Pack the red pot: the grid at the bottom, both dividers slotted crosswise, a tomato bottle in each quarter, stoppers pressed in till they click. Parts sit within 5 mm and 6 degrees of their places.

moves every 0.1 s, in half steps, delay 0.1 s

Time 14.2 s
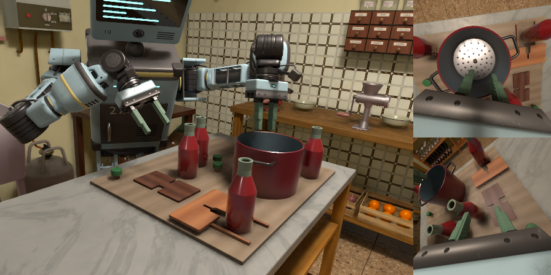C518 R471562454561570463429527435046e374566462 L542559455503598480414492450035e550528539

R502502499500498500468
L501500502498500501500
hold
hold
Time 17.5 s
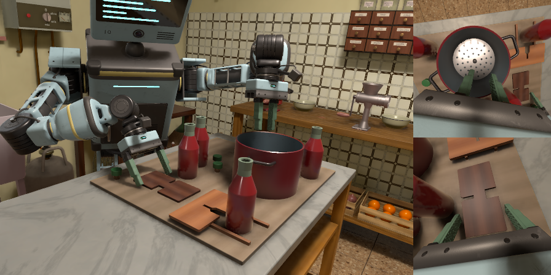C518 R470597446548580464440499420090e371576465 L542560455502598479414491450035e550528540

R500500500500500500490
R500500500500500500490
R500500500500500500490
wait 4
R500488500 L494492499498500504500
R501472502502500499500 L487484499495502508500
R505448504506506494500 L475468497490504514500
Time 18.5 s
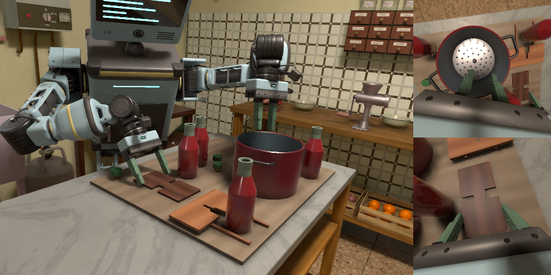C518 R470597446548580464440499420086e371575464 L541559455501598479414490450035e550528540

R510426508509512487500 L462456496484504520500
R513406513510518482500 L454444494480504525500
R514398515513522475500 L447436496479506527500
R514394515513524473500 L445432495479506530500
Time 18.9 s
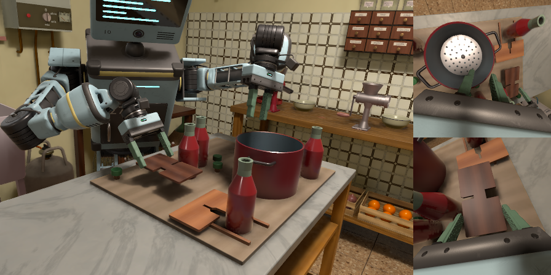C518 R472582448551578464434509426086e374571463 L534550454488594469415474454035e552528542

R515394516514524474500 L444432493477506531500
R517394515514524474500 L446432494476506529500
R516394514514524474500 L449432494478506528500
R516396514514524474500 L446432494479506530500
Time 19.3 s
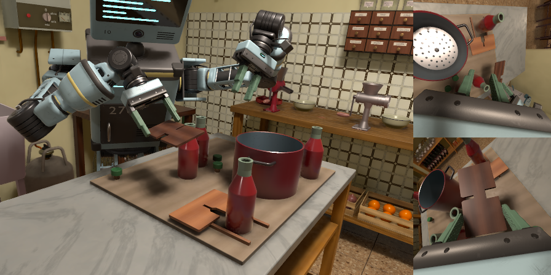C518 R475558451559571463425531441086e381564462 L522535452467582454422449465035e553528544

R516400514514524474500 L446432494479508530500
R519412507513524473500 L452438495479506527500
R525422503514524474500 L458446498482504523500
R543440504512518481500 L471462499486504516500
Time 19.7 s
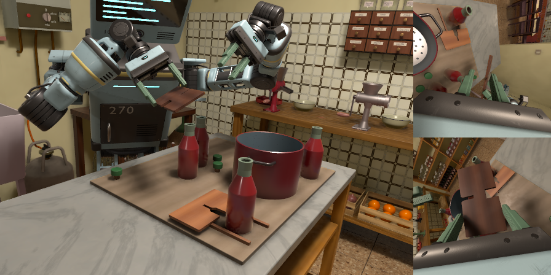C518 R479537454566563459425552460086e389555462 L511521451448565444434429478035e553529544

R555452508506512487500 L483476499492502510500
R548468508 L493488497
R530478507501502497500
L500500500
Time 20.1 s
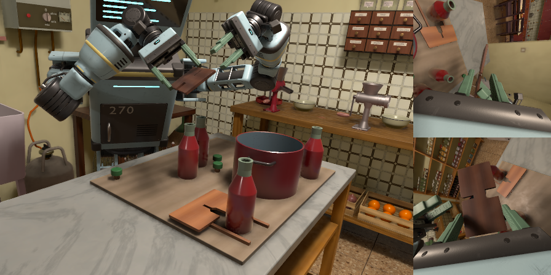C518 R489526455567560456427561471086e399548465 L506515450442557441440422484035e553529543

R503496501
hold
hold
L491508496
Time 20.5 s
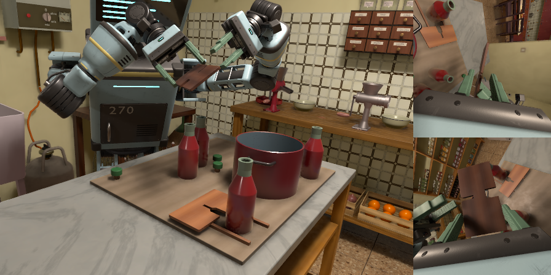C518 R490525456568559456427562471086e400546466 L506515450442557441439422484035e553529543

L480516491
L467526485
L460532485
L465528486
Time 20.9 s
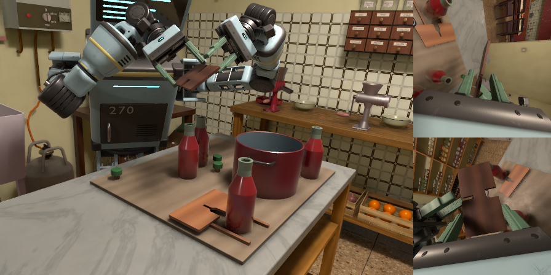C518 R490525456568559456427562471086e401546466 L501519448442557441439422484035e552531542

L476520492
L488512496
hold
hold
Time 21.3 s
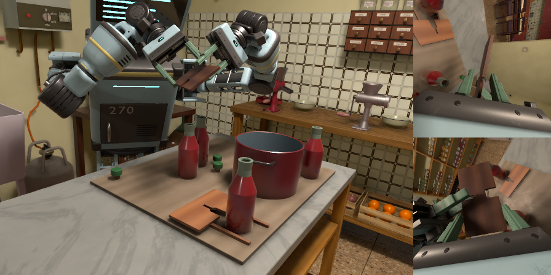C518 R490525456568559456427562471086e400547466 L497523447442557441440422484035e552533540

L500498500500500500465
Le501494502
hold
hold
R500504500
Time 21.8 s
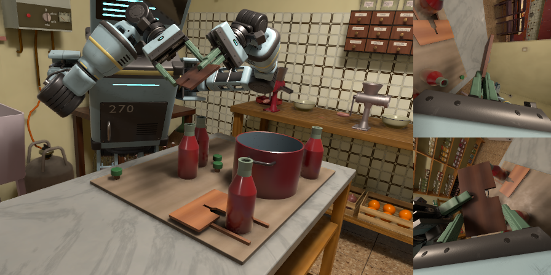C518 R490525456568559456427562471086e400546466 L497522447442557441440422484006e552532540

hold
hold
hold
R500500500500500500519
hold
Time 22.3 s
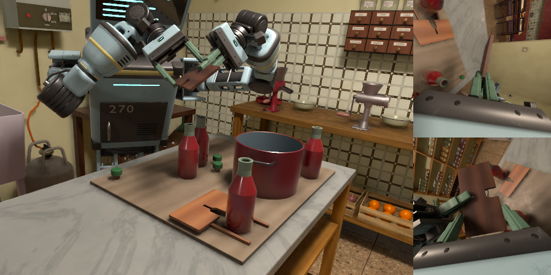C518 R490525456568559456427562471087e400546466 L497523447443557441440422484006e552532540

hold
hold
R494496499
R489486498
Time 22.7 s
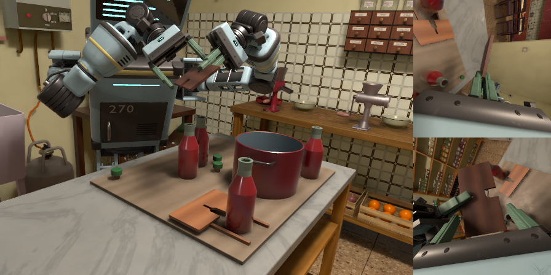C518 R490525456568559456427562471105e400546466 L497522447442557441440422484006e552532540

R473480506498498504500
R451480519496498509500
R428490529495496518500e446462482 L503502501502502499500
R411510531493494526500e418442479 L508504502501504494500
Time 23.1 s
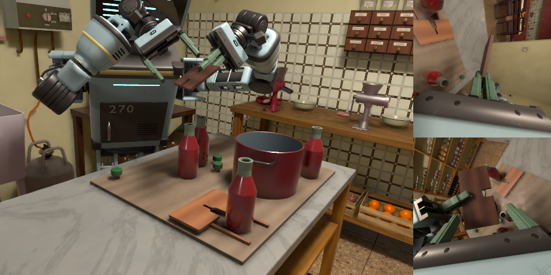C518 R482521458566561456425558469105e397544464 L497523447442557441439422484006e552532540

R396524516491492534500e398438482 L518510503501506490500
R391526493492492536500e388440488 L531518504499510484500
R392524469492492536500e381444500 L542524506500516478500e503502501
R396518452493492533500e385448509 L549526507502520473500
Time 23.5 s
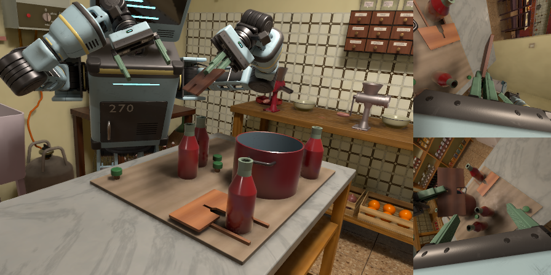C518 R460525459552572454415536461105e377531460 L502526448444562445431428488006e552532541

R398512444493492530500e403472512 L552526507501520468500
R399510438492494529500e421496510 L554528506500520469500
R409514439491494527500e430496513 L555530505501520471500
R418512446493494526500e434486519 L556530507502520470500
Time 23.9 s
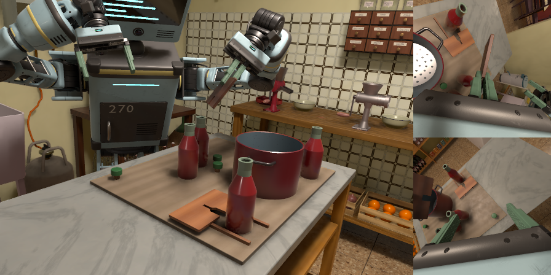C518 R438528446538579451412514454105e355525462 L513532449452574454416445499006e551530540

R435506458496496519500e450492515 L555528508501520468500
R457504473496498512500e472500508 L555526508500520469500
R476504485498500508500e486500504 L556528507500520469500
R491500494499500503500 L558528506500520469500
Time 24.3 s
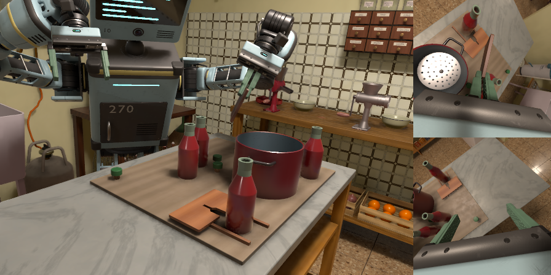C518 R426530438529581449413501451105e344524465 L526538451463584461407466513006e551528540

L556528507502520470500
L556526507502520470500
L553524504501518471500
L548522505500516474500
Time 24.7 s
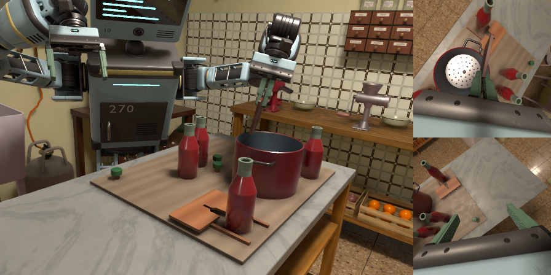C518 R426530437528581449413500452105e343524465 L538544452478592467405487527006e550527540

L538518504499514479500
L525512503500508486500
L514506500500504493500
hold
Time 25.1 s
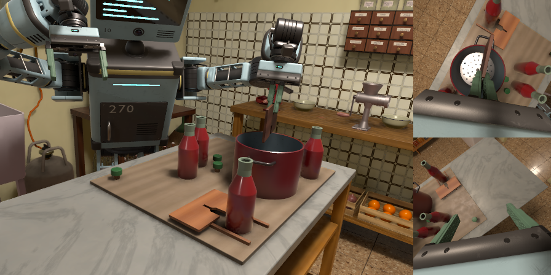C518 R426530437528581449413500452105e343524465 L545547453487594469406499535006e551527541

hold
hold
L498508501
L498520501500498500500
L500530500
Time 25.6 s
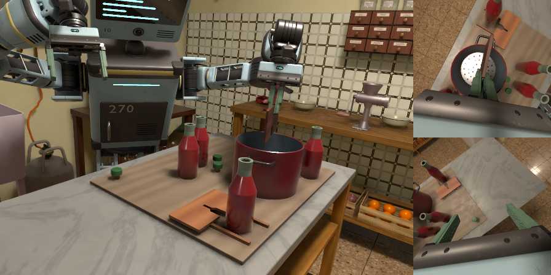C518 R426530437528581449413500452105e343524465 L545548453488594468407500536006e551528541

L500538500
L500548500
L500558500
L500564500
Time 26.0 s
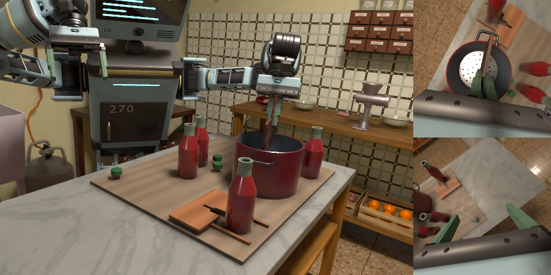C518 R426530437528581449413500452105e343524465 L545558453488594468406500535006e553532543

L500566500
L501566502
L500564500
L500554500
